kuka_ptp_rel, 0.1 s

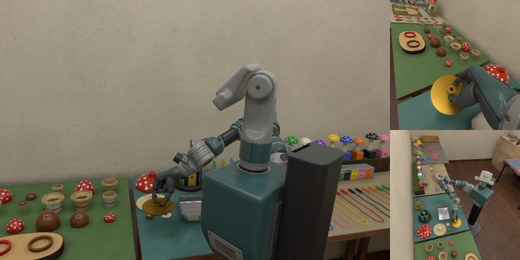R joints 112 49 -114 139 53 -52 103, 410 2 113, -7 38 -92, 98 18 0, 9, tips 16 30 124, 16 64 125, 7 45 63, -10 43 56, -22 42 51. Torso joints 593. Base. Camera -314 581 653, 67 -68 -29, -70 -71 5

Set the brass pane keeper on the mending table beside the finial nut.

PTP_REL {A1 -3.49, A2 -0.54, A3 -0.50, A4 -0.73, A5 -4.32, A6 -0.16, A7 1.23}
GRIP(0.0)
